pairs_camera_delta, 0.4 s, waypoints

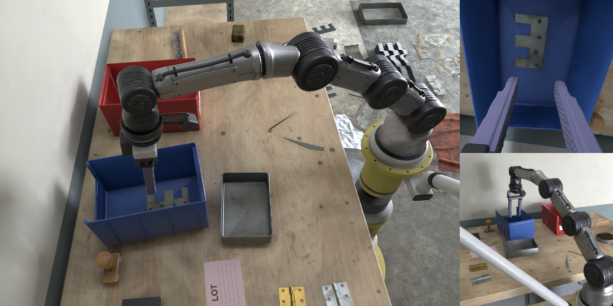R -161 51 769, -8 61 79, 18 78 -59, 42. Camera 775, -3 -59 -81

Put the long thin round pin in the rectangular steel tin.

position x=+44 y=-61 z=-19 rotation rx=+0.7 ry=-1.8 rz=-3.4 grip=-6
